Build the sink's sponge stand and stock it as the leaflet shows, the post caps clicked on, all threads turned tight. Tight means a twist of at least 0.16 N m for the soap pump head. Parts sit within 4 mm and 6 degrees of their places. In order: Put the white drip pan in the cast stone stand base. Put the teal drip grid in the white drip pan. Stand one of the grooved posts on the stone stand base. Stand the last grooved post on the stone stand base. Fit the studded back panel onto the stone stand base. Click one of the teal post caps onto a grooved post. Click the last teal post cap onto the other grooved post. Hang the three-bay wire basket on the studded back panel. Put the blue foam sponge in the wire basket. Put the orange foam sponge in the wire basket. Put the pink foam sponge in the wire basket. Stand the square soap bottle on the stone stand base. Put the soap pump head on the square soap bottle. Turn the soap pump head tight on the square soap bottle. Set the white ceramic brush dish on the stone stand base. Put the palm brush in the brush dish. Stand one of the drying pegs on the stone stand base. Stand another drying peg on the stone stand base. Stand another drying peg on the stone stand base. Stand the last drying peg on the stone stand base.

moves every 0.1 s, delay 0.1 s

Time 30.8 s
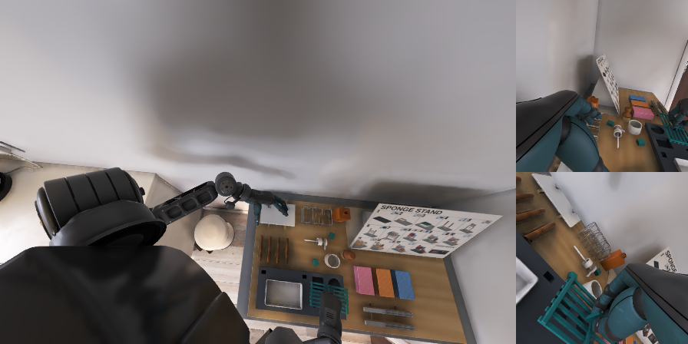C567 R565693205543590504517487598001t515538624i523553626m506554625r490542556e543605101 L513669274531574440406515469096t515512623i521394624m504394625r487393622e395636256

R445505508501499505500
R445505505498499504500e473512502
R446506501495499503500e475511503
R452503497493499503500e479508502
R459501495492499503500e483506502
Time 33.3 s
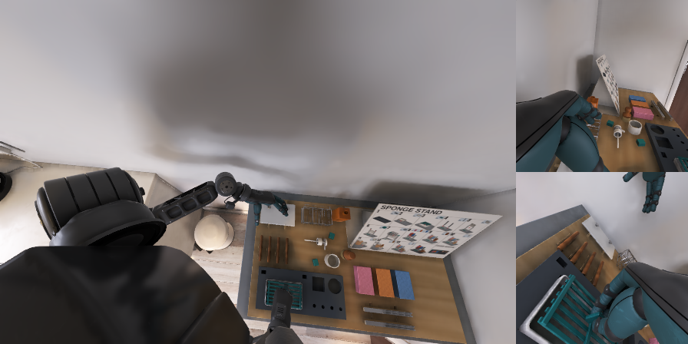C567 R527702205533594502515493599000t515538624i523553626m506554625r490543556e521613101 L513669274531574440406515469096t515512623i521394624m504394625r487393622e395636256

R500506500
R501506500
R500506500
R500506500
R500506500
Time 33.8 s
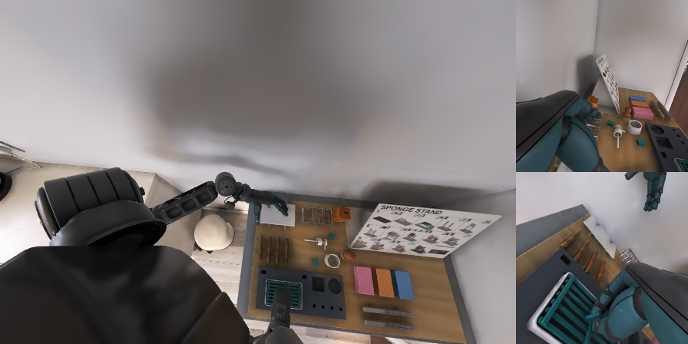C567 R527705205532595503515492598000t515538624i523553626m506554625r490543556e520613102 L513669274531574440406515469096t515512623i521394624m504394625r487393622e395636256

R499505500
R499505500
R500505501
R501504501
R500503500
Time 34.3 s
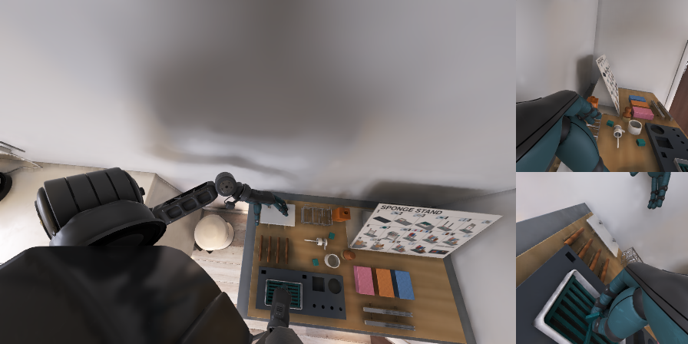C567 R526707205532595503515492598000t515538624i523553626m506554625r490543556e519615103 L513669274531574440406515469096t515512623i521394624m504394625r487393622e395636256

R500503499
R500502500
hold
hold
hold
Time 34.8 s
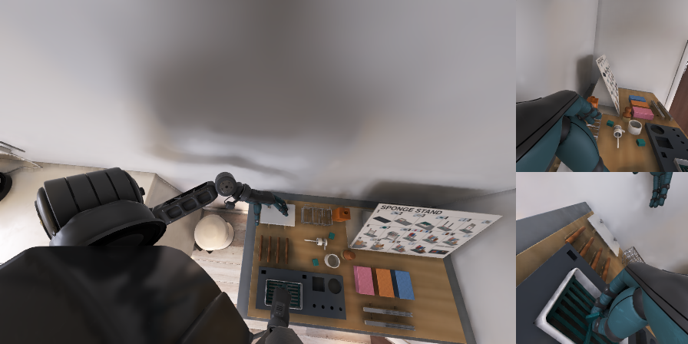C567 R527709205532595503515492598000t515538624i523553626m506554625r490543556e518615103 L513669274531574440406515469096t515512623i521394624m504394625r487393622e395636256

Rt502511497i499493498m500495498
Rt500501500i500499500m500499500
Rt500498500i500502500m500502500
Rt500497499i500504499m500504499
Rt500492499i500512499m500509499r500499502
Rm500508500r500498506
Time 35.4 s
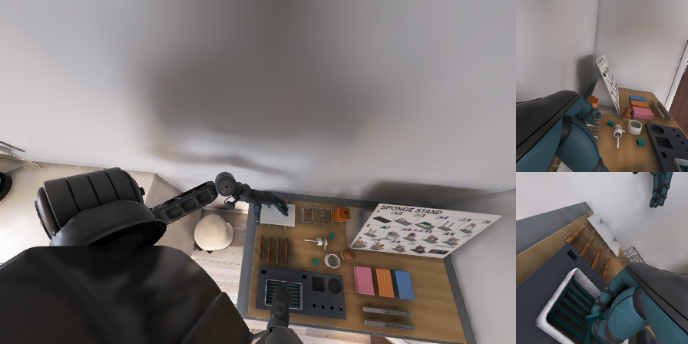C567 R527709205532595503515492598007t514535624i524556625m506558625r490543556e518615103 L513669274531574440406515469096t515512623i521394624m504394625r487393622e395636256

Rt501496500i500507500r500497507
Rr500498506
Ri500499500r500500504
Rr500500503
hold
